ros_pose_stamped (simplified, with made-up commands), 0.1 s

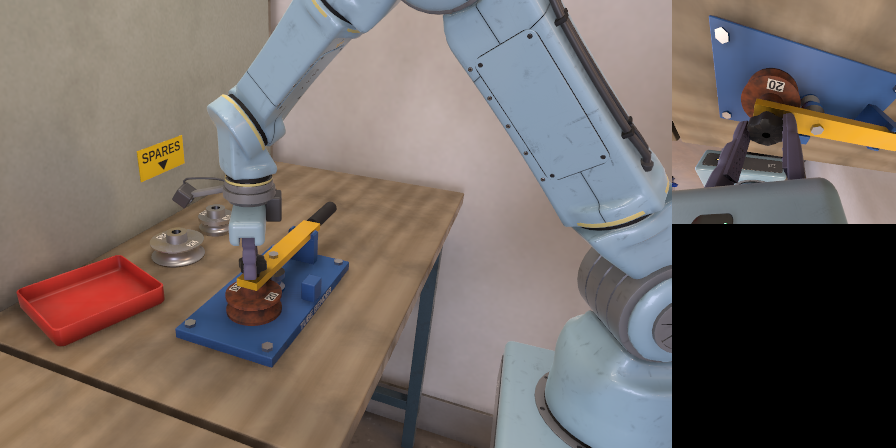R 545 -14 95, 0 0 -100, 43 -90 0, 37. Base. Camera 228 547 446, 29 -86 -42, -94 -34 4
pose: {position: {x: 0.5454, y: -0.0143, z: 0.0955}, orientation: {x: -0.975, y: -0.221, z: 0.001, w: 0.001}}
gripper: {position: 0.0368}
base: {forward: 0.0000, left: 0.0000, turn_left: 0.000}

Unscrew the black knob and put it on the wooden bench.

pose: {position: {x: 0.5515, y: -0.0117, z: 0.0954}, orientation: {x: -0.887, y: -0.462, z: 0.001, w: 0.000}}
gripper: {position: 0.0000}
